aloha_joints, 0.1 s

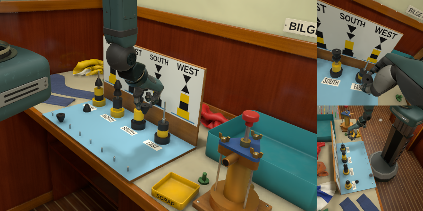R joints 13 51 126 -38 31, 538 -82 994, 21 27 -94, 79 -61 1, 14, tips 15 26 124, 15 66 125, 6 44 64. Torso joints 868. Camera -267 -483 1400, 83 37 -41, 43 -90 6
[0.233, 0.890, 2.194, -0.671, 0.542, 0.14, 0.015, 0.026, 0.124, 0.015, 0.066, 0.125, 0.006, 0.044, 0.064, 0.868]

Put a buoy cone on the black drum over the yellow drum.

[0.246, 0.850, 2.078, -0.515, 0.545, 0.00, 0.015, 0.035, 0.121, 0.017, 0.057, 0.123, 0.006, 0.045, 0.062, 0.868]
